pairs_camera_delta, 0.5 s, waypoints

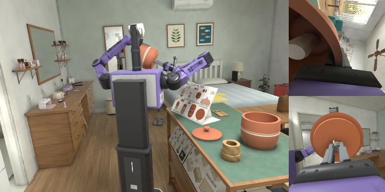R 110 -300 1703, -91 -40 14, 29 -34 89, 19. L 41 -425 1681, 93 32 -19, 25 -91 -33, 14. Base. Camera 601, -6 -97 -25

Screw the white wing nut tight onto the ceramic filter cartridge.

R: position x=+3 y=+1 z=-2 rotation rx=-51.0 ry=-22.7 rz=+8.0 grip=-19 | L: position x=-4 y=-5 z=-2 rotation rx=+0.8 ry=-0.3 rz=+0.7 grip=-14 | base forward=+0 left=+0 turn_left=+0.1
